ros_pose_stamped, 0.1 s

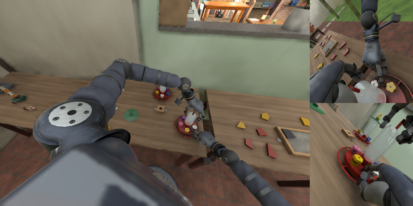R 473 -6 808, 14 28 -95, 45 84 31, 0, tips 33 78 94, 28 110 121, 5 40 64, -10 38 58, -22 37 54. L 506 96 955, 0 0 -100, -15 99 0, 63, tips 15 -8 125, 24 -85 125, 6 -85 126, -10 -40 66, -21 -40 59. Base. Head 41 52. Camera 104 49 1505, 47 41 -79, 66 -75 0
right_pose: {position: {x: 0.4727, y: -0.0063, z: 0.8077}, orientation: {x: 0.241, y: 0.958, z: 0.153, w: 0.035}}
right_gripper: {position: 0.0000}
right_thumb: {thumb_x: 0.0329, thumb_y: 0.0780, thumb_z: 0.0940}
right_index: {index_x: 0.0285, index_y: 0.1098, index_z: 0.1213}
right_middle: {middle_x: 0.0052, middle_y: 0.0399, middle_z: 0.0639}
right_ring: {ring_x: -0.0100, ring_y: 0.0379, ring_z: 0.0584}
right_little: {little_x: -0.0222, little_y: 0.0373, little_z: 0.0544}
left_pose: {position: {x: 0.5058, y: 0.0958, z: 0.9548}, orientation: {x: -0.076, y: 0.997, z: 0.000, w: 0.002}}
left_gripper: {position: 0.0626}
left_thumb: {thumb_x: 0.0150, thumb_y: -0.0077, thumb_z: 0.1248}
left_index: {index_x: 0.0240, index_y: -0.0853, index_z: 0.1254}
left_middle: {middle_x: 0.0063, middle_y: -0.0852, middle_z: 0.1257}
left_ring: {ring_x: -0.0103, ring_y: -0.0403, ring_z: 0.0661}
left_little: {little_x: -0.0212, little_y: -0.0395, little_z: 0.0590}
base: {forward: 0.0000, left: 0.0000, turn_left: 0.000}
head: {pan: 0.719, tilt: 0.906}

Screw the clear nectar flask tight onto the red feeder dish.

right_pose: {position: {x: 0.4735, y: -0.0113, z: 0.7954}, orientation: {x: 0.244, y: 0.961, z: 0.128, w: 0.031}}
right_thumb: {thumb_x: 0.0331, thumb_y: 0.0781, thumb_z: 0.0943}
right_index: {index_x: 0.0247, index_y: 0.0951, index_z: 0.1256}
right_middle: {middle_x: 0.0052, middle_y: 0.0399, middle_z: 0.0638}
right_ring: {ring_x: -0.0100, ring_y: 0.0379, ring_z: 0.0583}
right_little: {little_x: -0.0216, little_y: 0.0373, little_z: 0.0549}
left_pose: {position: {x: 0.5072, y: 0.0959, z: 0.9739}, orientation: {x: -0.157, y: 0.988, z: 0.000, w: 0.002}}
left_gripper: {position: 0.0627}
left_thumb: {thumb_x: 0.0149, thumb_y: -0.0079, thumb_z: 0.1248}
left_index: {index_x: 0.0240, index_y: -0.0855, index_z: 0.1254}
left_middle: {middle_x: 0.0058, middle_y: -0.0855, middle_z: 0.1257}
left_ring: {ring_x: -0.0103, ring_y: -0.0403, ring_z: 0.0662}
left_little: {little_x: -0.0209, little_y: -0.0396, little_z: 0.0590}
head: {pan: 0.717, tilt: 0.906}
